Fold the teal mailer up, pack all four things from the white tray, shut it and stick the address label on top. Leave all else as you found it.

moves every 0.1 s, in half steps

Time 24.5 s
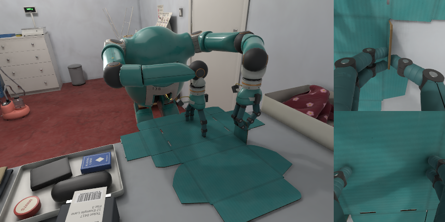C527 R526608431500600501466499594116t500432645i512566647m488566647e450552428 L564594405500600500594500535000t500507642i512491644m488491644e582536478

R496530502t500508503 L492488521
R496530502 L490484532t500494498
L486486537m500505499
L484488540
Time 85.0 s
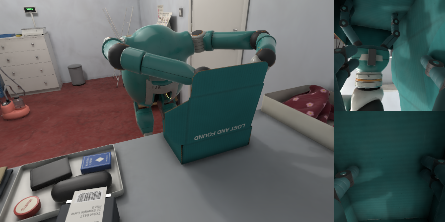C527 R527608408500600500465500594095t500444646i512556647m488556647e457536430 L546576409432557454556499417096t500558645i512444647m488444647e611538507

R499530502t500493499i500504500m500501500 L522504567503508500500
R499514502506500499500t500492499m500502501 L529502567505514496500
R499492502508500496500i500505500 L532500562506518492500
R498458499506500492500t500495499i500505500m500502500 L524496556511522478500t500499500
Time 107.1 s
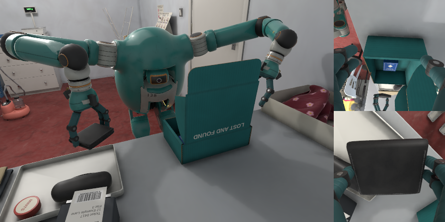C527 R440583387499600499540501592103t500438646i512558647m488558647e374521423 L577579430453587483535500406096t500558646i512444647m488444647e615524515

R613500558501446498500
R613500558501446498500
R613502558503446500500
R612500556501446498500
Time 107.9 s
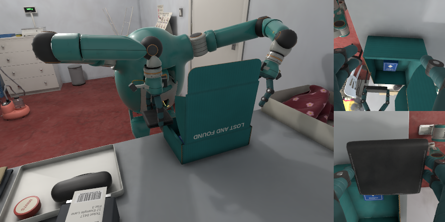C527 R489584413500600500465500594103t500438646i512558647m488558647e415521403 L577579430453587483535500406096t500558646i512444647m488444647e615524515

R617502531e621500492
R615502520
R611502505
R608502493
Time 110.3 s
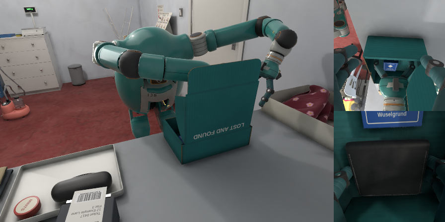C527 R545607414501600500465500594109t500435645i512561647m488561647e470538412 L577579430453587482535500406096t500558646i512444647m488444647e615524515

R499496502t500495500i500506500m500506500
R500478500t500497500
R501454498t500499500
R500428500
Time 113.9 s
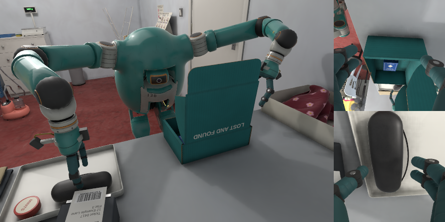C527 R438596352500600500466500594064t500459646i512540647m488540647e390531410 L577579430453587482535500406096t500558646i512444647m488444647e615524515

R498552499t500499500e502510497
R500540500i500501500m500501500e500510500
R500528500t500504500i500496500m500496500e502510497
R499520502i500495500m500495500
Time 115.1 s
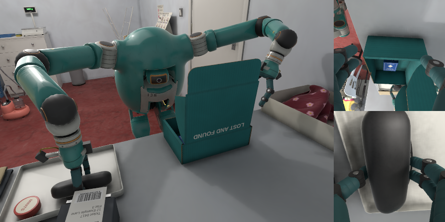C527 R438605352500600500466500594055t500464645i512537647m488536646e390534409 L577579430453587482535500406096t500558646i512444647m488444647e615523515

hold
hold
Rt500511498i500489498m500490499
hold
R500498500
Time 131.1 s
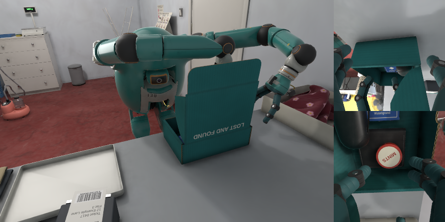C527 R544583419505600497465504594055t500464646i512536647m488536647e467524412 L579588415444583496507500400116t500567646i512435647m488434647e612532492

R457400516484496464500t500503500i500497500m500497500 L463540445498522503500
R460398516482496463500t500505500i500495500m500495500 L442536464
R480396503479494463500 L443528477i500499499
R504398488478492465500i500495500m500495500 L456520486
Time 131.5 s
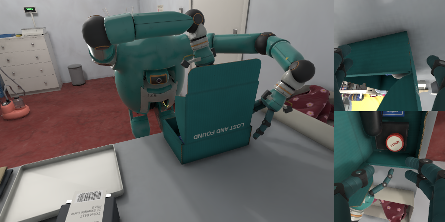C527 R537561421533593484466527590045t500469646i512531647m488531647e447512408 L568596406443582501497499400116t500568646i512435647m488434647e606538480

R528406473477490470500t500505499m500497499 L477510494
R542410464476490471500t500501500m500498500e490472510 L494504498
R549414461478492472500e498476510
R549416461478492472500
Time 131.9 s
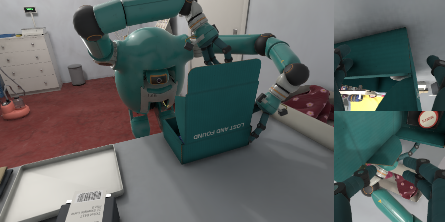C527 R546540414554579473469549581039t500472646i512528647m488528646e443506410 L565597405443582501498499400116t500568646i512434646m488434647e605539479

R540432467481492479500
R529450476486494485500
R516472487492498490500
hold
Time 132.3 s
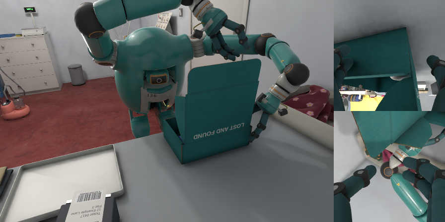C527 R553528409565569467472561574040t500471646i512528647m488528647e444504410 L565597405443582501498499400116t500568646i512434646m488434647e606539479

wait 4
R500502500
hold
R500502500
hold
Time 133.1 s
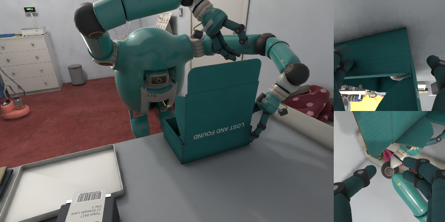C527 R553529409565568467473562574040t500471646i512528647m488528647e443505410 L565597405443582501498499400116t500568646i512434646m488434647e606539479

hold
R504500488 L497502505
R508502474 L494502513e506494509
R513504460 L494504515e506490512
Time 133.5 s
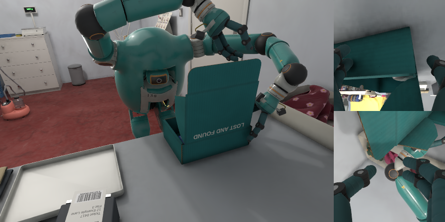C527 R554529405565568467473561574040t500471646i512528647m488528647e444506410 L564598407443582500498499400116t500568646i512434646m488434647e606538480

R515504454 L494504515
R515514457 L494504515
R512530465500498500500 L495506514
R508530479 L497502508
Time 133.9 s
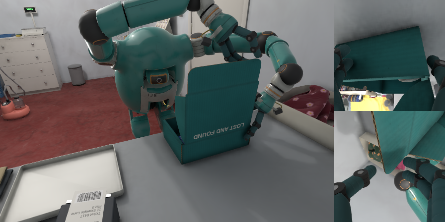C527 R558533397566568468472561574040t500471646i512528647m488528647e446509409 L563598410443582500498499400116t500568646i512434646m488434647e608537482

R502526490
R500516497
R500506500
hold
Rt500505500i500496500m500496500
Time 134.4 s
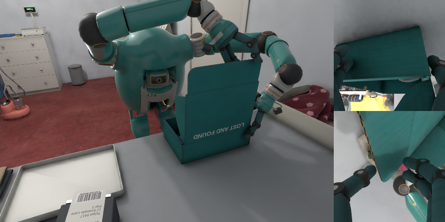C527 R558536396566568468472562574040t500471646i512528647m488528647e446511408 L563598410443582500498499400116t500568646i512434646m488434647e608537483

Ri500495500m500495500
Rt500506500i500495500m500495500
Rt500506500i500495500m500495500
Rt500505500i500495500m500495500
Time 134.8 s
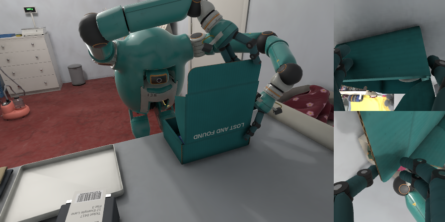C527 R558536396566568468472562574028t500478646i512523647m488523647e446511408 L563598410443582501498499400116t500568646i512434646m488434647e608537483

Rt500505500i500495500m500495500
Rt500505500i500495500m500495500
Rt500505500i500495500m500495500
Rt500505500i500495500m500495500
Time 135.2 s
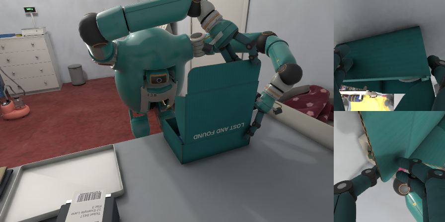C527 R558536396566568468472562574016t500484646i512517647m488517647e446511408 L563598410443582501498499400116t500568646i512434646m488434647e608537483

Rt500505500i500495500m500495500
Rt500501500i500499500m500495500
Rm500495500
Rm500495500
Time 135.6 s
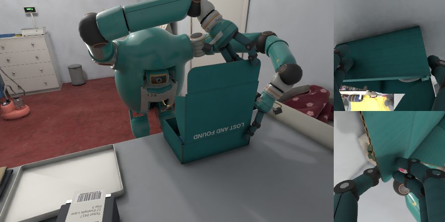C527 R558536396566568468472561574011t500486646i512516647m488511647e446511408 L563598410443582501498499400116t500568646i512434646m488434647e608537483

Rm500495500
Rm500495500
Rt500506497i500495498m500497498
Rt500516493i500487495m500490495
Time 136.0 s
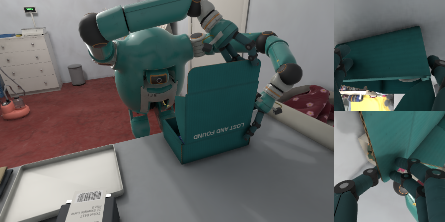C527 R558536396566568468472561574009t500486646i512516647m488507647e446511408 L563598410443582501498499400116t500568646i512434646m488434647e608537483

Rt500524487i500481492m500484491
Rt500524487i500479491m500481490
hold
Rm500480489 Lt500499500
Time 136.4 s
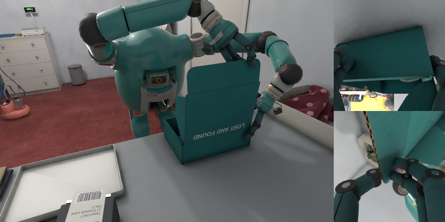C527 R558536396566569469472561574002t500491644i512513646m488507646e446511408 L563598410443582500498499400117t500568645i512434646m488434647e608537483

Rt500520489
Lt500498500
R500498500496502499500
R496500509482502495500
R492502521469500488500 Lt500498500
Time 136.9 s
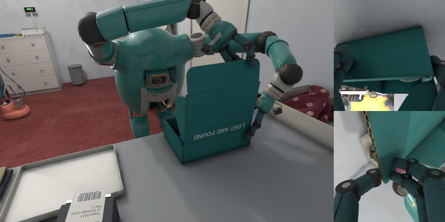C527 R557536398567564463474567569002t500491644i512513646m488506646e445511408 L563598409443582501498499400117t500568645i512434646m488434647e608537483

R490502528465500488500
R492504526463500486500e487492501
R492508526463500486500 Lt500497501
R490512528463500486500 Lm500499499
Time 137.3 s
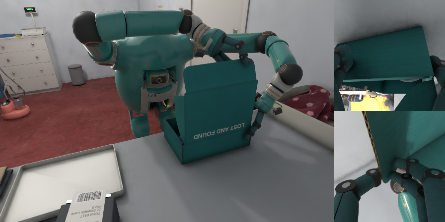C527 R555538403573546449481585550002t500490644i512513646m488506646e442510408 L563598410443582501498499400117t500568645i512434646m488434647e608537483

R492516526465500488500
R492520526466500489500
R492528526476500493500e517520497
R494534523486502495500e517518497 Lm500501501
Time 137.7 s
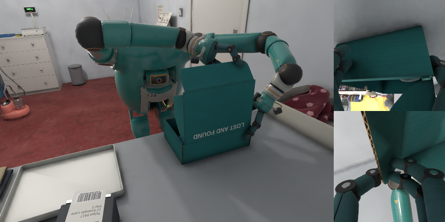C527 R553541409576530442488594532000t500490644i512510645m488505645e444514406 L563598410443582501498499400116t500567645i512434646m488433646e608537483

R496536517498502499500e514516498
R498538510509500504500t500521488i500487494m500484491
R499540504513500506500
R499540504516500509500t500517492i500494497m500488494 Lt500498501
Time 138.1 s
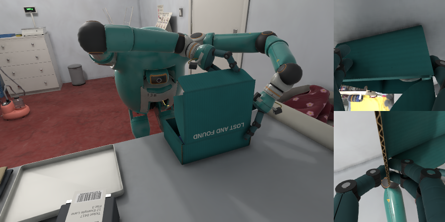C527 R552547412575533443487592537000t500491644i512505644m488506645e445516406 L563598410443582501498499400116t500567645i512434646m488434647e608537483

R498538510522500511500t500505498i500499499m500494498
R496536517526500511500t500498500i500502500m500498499
R495536514521500508500t500497500i500504500m500498498e501508498
R499538509t500501500i500502501m500496498e504510498
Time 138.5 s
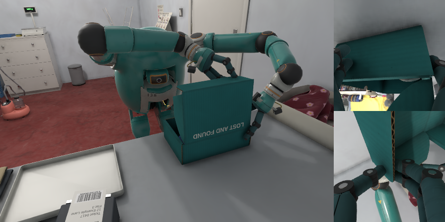C527 R551553415573545448482586549006t500486645i512507643m488509647e445517405 L563598410443582500498499400116t500567646i512434646m488434647e608537483

R499536504t500501500i500503501m500498498 L500500500t500498501
R500532503t500497500i500507501m500505498
R502526501t500489499i500515501m500515498
Rt500490499i500514502m500517499
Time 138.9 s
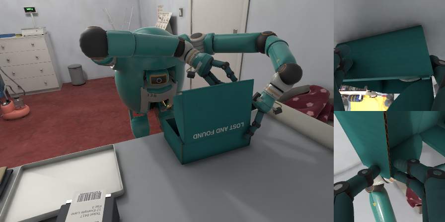C527 R550558416573545448482585549025t500475645i512517645m488518645e446520405 L563598410443582500498499400116t500567646i512434646m488434647e608537483

Rt500491499i500511502m500512501 Lt500498500
Rt500495499m500504501
hold
Rt500501500i500502500
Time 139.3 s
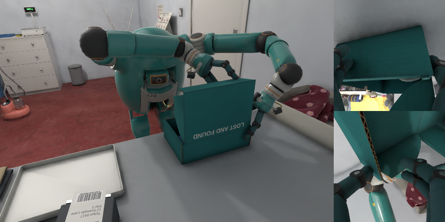C527 R551558416573545449482585549042t500466645i512524646m488526646e446520405 L563598410443582500498499400116t500567646i512434646m488434647e608537483

Rt500504500
Rt500505500
Rt500506500
Rt500507500 Lt500499500
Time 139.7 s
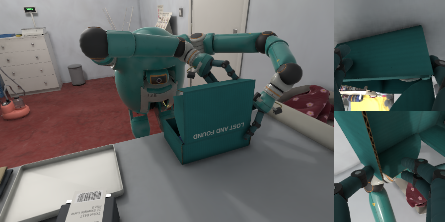C527 R551558416573545449482585549040t500469645i512525646m488525646e446520405 L563598410443582500498499400116t500567646i512434646m488434647e608537483

Rt500501500i500505500m500505500
R501492498505504506500t500491501i500514500m500514500
R502470501514506512500t500483500i500517500m500517500
R503448500528506515500t500483500i500513500
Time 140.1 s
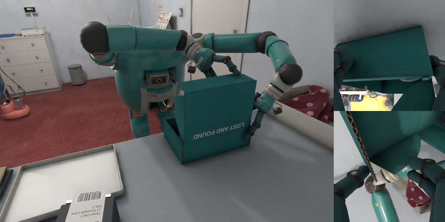C527 R551553416569553450479580555064t500458646i512539647m488539646e446517406 L563598410443582501498499400116t500567645i512434646m488434647e608537483

R502434494542504520500t500488499m500507500e490446518
R502430490551502521500t500496500
R505434486553500518500t500503500
R507444483555500519500t500505500
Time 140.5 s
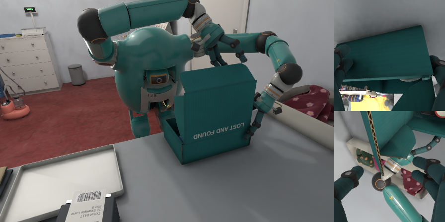C527 R551539413558577473470551581073t500452645i512543647m488543646e445508409 L563598410443582501498499400116t500567645i512434646m488434647e608537483

R508452479555500519500t500505500
R508462481547500516500
R506472485535500512500
R502484490521500508500
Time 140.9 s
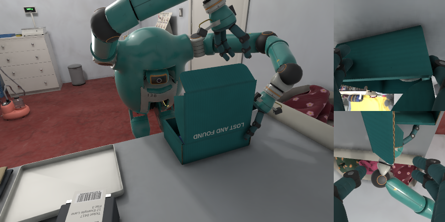C527 R553531411548588500466519592070t500456645i512543647m488543646e454508412 L563598410443582501498499400116t500567645i512434646m488434647e608537483

R501494496509500501500
R500500500
hold
Lt500500501
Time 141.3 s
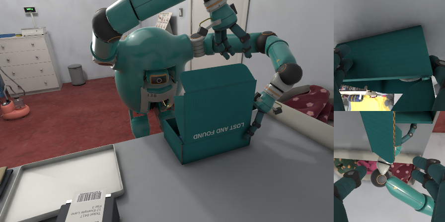C527 R553531410548588502466517592070t500456645i512543647m488543646e455509412 L563598410443582501498499400116t500567645i512434646m488434647e608537483

R504504488499500502500
R510506472500500503500
R517508455502502504500 Lt500499500
R521512442503502507500
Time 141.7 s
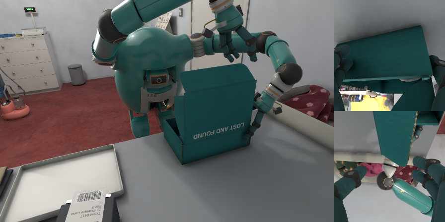C527 R555532403546589502466515593070t500456645i512543647m488543646e459509413 L563598410443582501498499400116t500567646i512434646m488434647e608537483

R517524455 Lt500499499
R507538480502500504500 Lt500500499
R497544508503502502500
R490542532503502502500
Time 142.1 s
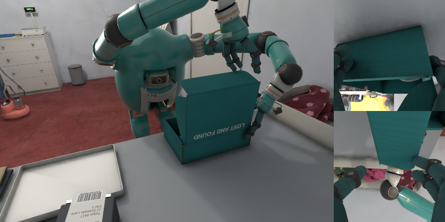C527 R556540401543590504466512593070t500456645i512544646m488543646e463513414 L563598410443582501498499400116t500567645i512434646m488434647e608537483

R485540543
R485540546503500500500i500498500
R486544544
R486544541 L499500502t500499501
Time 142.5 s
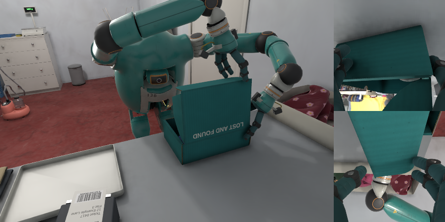C527 R553549411543590506466510593070t500456645i512543646m488543646e456517409 L563598410443582501498499400116t500567645i512434646m488434647e608537483

R487548540i500499501 L499500504t500500501
R489552536 L499500504
R490556532
R490558528
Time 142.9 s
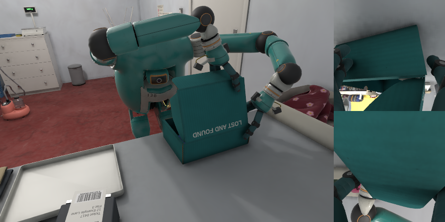C527 R550561418543590505466511593072t500453645i512542647m488543646e451521406 L563598410443582501498499400116t500567646i512434646m488434647e608537483

R493558524497498500500i500501500
R493564520496498499500t500502500
R495572518491500499500t500511501i500496500m500496500
R495574514488500496500t500520500i500490499m500491499
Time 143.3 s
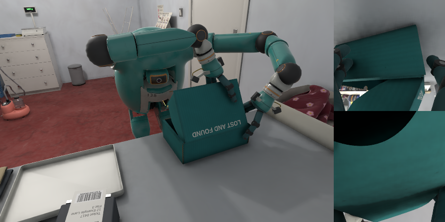C527 R549573422546589498467519592080t500446645i512544646m488542646e449525405 L563598410443582501498499400116t500567646i512434646m488434647e608537483

R494570515490498498500t500529499i500484499m500485499
R492566519496498502500t500531498i500485499m500486499e502522497
R491558523511500508500t500528498m500489499e502522497 L502502497
R491548523530500513500t500524500i500497500m500493500 L506502492
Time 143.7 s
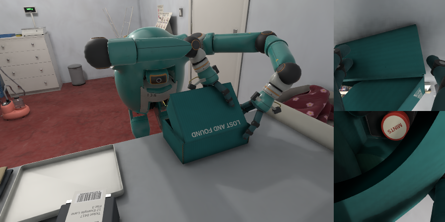C527 R547579426550586493467527591078t500440643i512533645m488538646e448527404 L563598410443582500498499400116t500567646i512434646m488434647e608537483

R493542517533500516500t500522501i500502500m500497500 L504502491
R496540509t500523503i500504501m500499501
R497538505t500523504i500504501m500499501
Rt500525504i500501501m500496501
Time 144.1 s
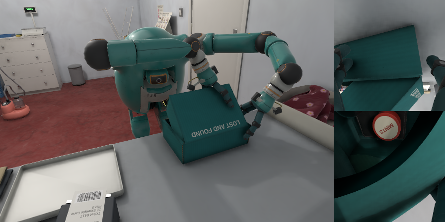C527 R547580428549587496467523591091t500434642i512540646m488545646e448528404 L563598410443582500498499400116t500567646i512434646m488434647e608538482

Rt500530503i500495500m500491500
Rt500538502i500489499m500484499
Rt500546500i500482498m500478498 L502502497
Rt500545500i500485498m500480498 L505502496
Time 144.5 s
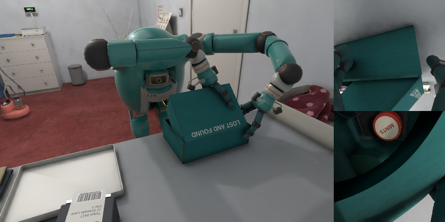C527 R547580427549587496467523591084t500434642i512532645m488538646e448528404 L563598410443582500498499400116t500567646i512434646m488434647e608538482

Rt500543501i500491499m500485499 L505502496
Rt500537502i500500501m500493500
Rt500531503i500504502m500497501
Rt500528503i500506501m500500501
